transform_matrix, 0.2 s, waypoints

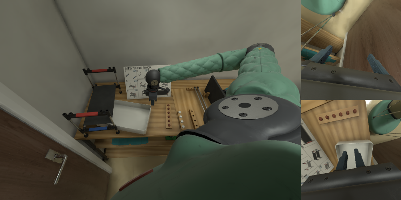R 493 -369 1041, 0 1 -100, -77 64 0, 22. L 155 298 697, 49 -6 -87, 21 98 5, 110. Base. Head -38 50. Camera 113 -50 1653, 51 -40 -77, -62 -79 0
right matrix: -0.635 -0.772 0.001 0.493 -0.772 0.635 0.007 -0.369 -0.006 0.003 -1.000 1.041; gripper: 0.022
left matrix: -0.847 0.209 0.488 0.155 0.207 0.977 -0.060 0.298 -0.489 0.050 -0.871 0.697; gripper: 0.110
base: 0.000 0.000 0.000
head: -0.667 0.870

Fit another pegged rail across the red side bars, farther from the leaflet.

right matrix: -0.748 -0.663 -0.002 0.480 -0.663 0.748 0.004 -0.417 -0.001 0.004 -1.000 1.023
left matrix: -0.847 0.209 0.488 0.155 0.206 0.977 -0.060 0.298 -0.489 0.050 -0.871 0.697
head: -0.664 0.869
